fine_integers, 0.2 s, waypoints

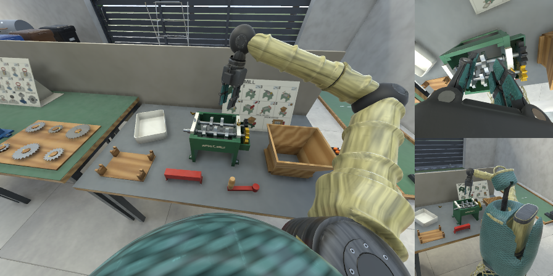R 620 -292 267, -2 14 -99, -87 -49 -5, 34. Base. Head -19 46. Camera 127 -27 601, 66 -23 -72, -32 -95 0
62036,-29212,26691,-26204,15193,1288,3433,0,0,0,-3306,7993

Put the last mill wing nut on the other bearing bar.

66167,-27915,24858,-24676,17143,1600,3433,-5,0,-1,-3302,7993
